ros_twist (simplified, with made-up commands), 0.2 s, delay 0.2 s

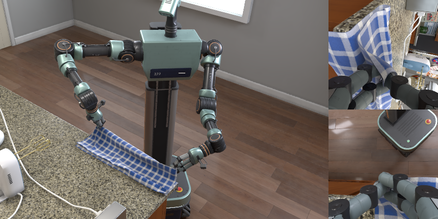R 299 -407 984, -37 15 -91, 65 75 -14, 0, tips 0 -4 145, 12 3 147, -12 8 147. L 646 -69 969, 23 -90 -36, 18 -33 93, 0, tips 0 6 146, 12 -5 149, -12 2 146. Camera 1742 -362 2061, -81 17 -56, 17 98 6

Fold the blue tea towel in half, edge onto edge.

right_twist: {linear: {x: 0.056, y: -0.054, z: 0.069}, angular: {x: -0.14, y: -0.12, z: 0.04}}
right_gripper: {position: 0.000}
right_thumb: {thumb_x: 0.000, thumb_y: 0.000, thumb_z: 0.000}
right_index: {index_x: 0.000, index_y: 0.000, index_z: 0.000}
right_middle: {middle_x: 0.000, middle_y: 0.000, middle_z: 0.000}
left_twist: {linear: {x: 0.046, y: -0.043, z: 0.074}, angular: {x: -0.14, y: 0.11, z: 0.08}}
left_gripper: {position: 0.000}
left_thumb: {thumb_x: 0.000, thumb_y: 0.000, thumb_z: 0.000}
left_index: {index_x: 0.000, index_y: 0.000, index_z: 0.000}
left_middle: {middle_x: 0.000, middle_y: 0.000, middle_z: 0.000}
